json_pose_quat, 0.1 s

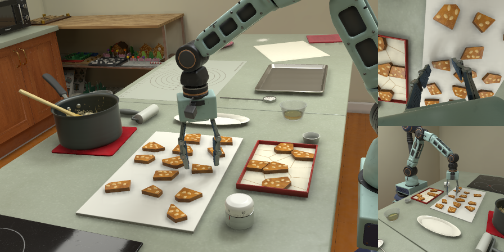R 495 16 48, 0 0 -100, 90 43 0, 67. Base. Camera 130 945 574, 36 -85 -39, -93 -36 -8
{"arm": {"position": [0.495, 0.016, 0.048], "rotation": [0.003, -0.533, -0.846, 0.000], "gripper": 0.067}, "base": [0.000, 0.000, 0.000]}

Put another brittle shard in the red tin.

{"arm": {"position": [0.495, 0.016, 0.038], "rotation": [0.002, -0.533, -0.846, -0.001]}}
